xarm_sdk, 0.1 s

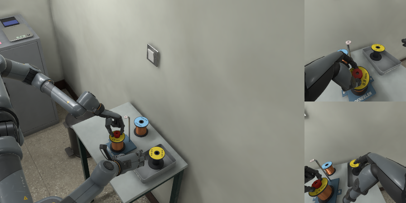R 490 -253 170, 27 67 -69, 93 -36 1, 96, tips 16 -12 122, 29 106 123, 6 107 125, -18 107 121. L 525 -65 115, -8 -49 -87, -100 1 8, 13, tips 16 -27 123, 25 -67 125, 6 -45 63, -14 -43 56. Camera 130 -935 1184, 42 61 -67, 85 -53 5
right.set_servo_cartesian([490.1, -252.9, 169.9, 179.5, -46.5, 69.1])
right.set_gripper_position(850)
right.move_thumb(16.4, -12.4, 122.0)
right.move_index(29.1, 106.2, 123.4)
right.move_middle(5.6, 107.0, 125.0)
right.move_ring(-18.0, 106.8, 121.2)
left.set_servo_cartesian([525.5, -64.7, 115.5, 174.4, -29.6, -88.0])
left.set_gripper_position(115)
left.move_thumb(15.9, -26.5, 123.4)
left.move_index(25.4, -67.2, 124.6)
left.move_middle(5.6, -44.9, 63.3)
left.move_ring(-13.5, -42.6, 56.0)

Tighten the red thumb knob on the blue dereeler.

right.set_servo_cartesian([490.2, -252.4, 170.0, 179.5, -46.5, 69.1])
right.move_thumb(16.5, -12.0, 122.2)
right.move_index(28.7, 105.8, 123.5)
right.move_middle(5.6, 106.7, 124.9)
right.move_ring(-17.4, 106.1, 121.2)
left.set_servo_cartesian([525.6, -63.6, 116.0, 174.5, -29.5, -88.2])
left.set_gripper_position(0)
left.move_thumb(18.8, -50.6, 115.4)
left.move_index(23.4, -45.1, 116.6)
left.move_middle(5.6, -44.4, 63.6)
left.move_ring(-13.4, -42.2, 56.4)
